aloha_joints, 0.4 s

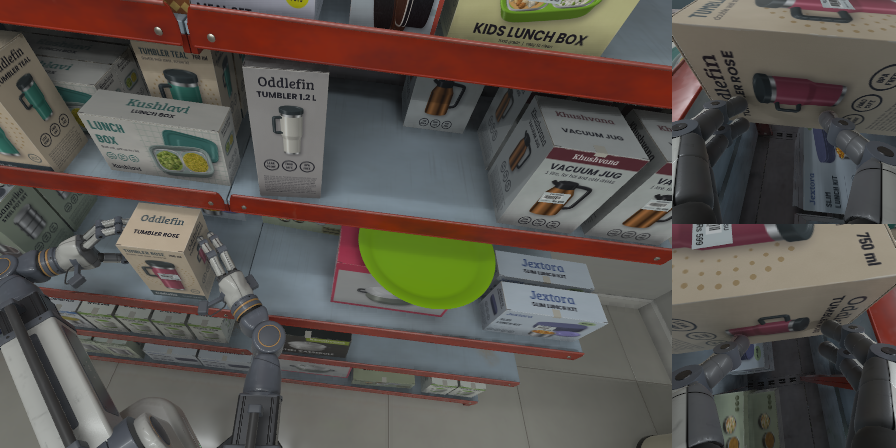R joints -50 89 56 98 -39 -93, 364 438 192, 3 100 7, 6 -7 100, 68, tips 0 -43 146, 12 43 147, -12 42 146. L joints 94 89 47 93 -111 -89, 251 566 190, 96 -29 6, 5 -4 -100, 68, tips 0 43 145, 12 -42 147, -12 -42 147. Torso joints 480. Camera 274 -25 869, 43 42 -80, 77 -64 8
[1.641, 1.552, 0.047, 1.625, -1.936, -1.547, 0.54, 0.000, 0.043, 0.145, 0.012, -0.042, 0.147, -0.012, -0.042, 0.147, -0.870, 1.551, 0.056, 1.705, -0.678, -1.624, 0.54, 0.000, -0.043, 0.146, 0.012, 0.043, 0.147, -0.012, 0.042, 0.146, 0.480]

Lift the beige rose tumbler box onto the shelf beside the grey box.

[1.732, 1.732, 0.006, 1.697, -1.938, -1.337, 0.54, 0.000, 0.041, 0.146, 0.012, -0.045, 0.148, -0.012, -0.043, 0.147, -0.926, 1.729, 0.011, 1.456, -0.597, -1.325, 0.55, 0.000, -0.043, 0.146, 0.012, 0.043, 0.147, -0.012, 0.042, 0.146, 0.480]
